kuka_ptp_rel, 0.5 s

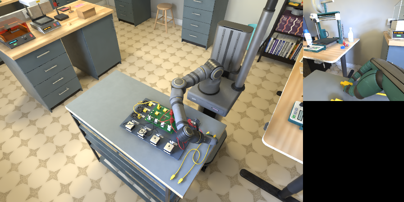R joints 29 94 87 74 -35 87 -33, 402 203 871, -73 1 -68, 0 100 1, 1, tips 14 29 105, 13 48 106, 6 37 61. Torso joints 511. Base. Camera 1006 303 1758, -51 -45 -73, -62 78 -5

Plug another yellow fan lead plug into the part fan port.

PTP_REL {A1 -0.24, A2 -1.86, A3 1.19, A4 -0.58, A5 1.41, A6 1.30, A7 1.11}
GRIP(0.1)
SET_thumb({thumb_x 0.1, thumb_y -2.2, thumb_z 1.0})
SET_index({index_x 0.0, index_y 2.9, index_z 1.1})
SET_middle({middle_x 0.0, middle_y 0.1, middle_z -4.1})
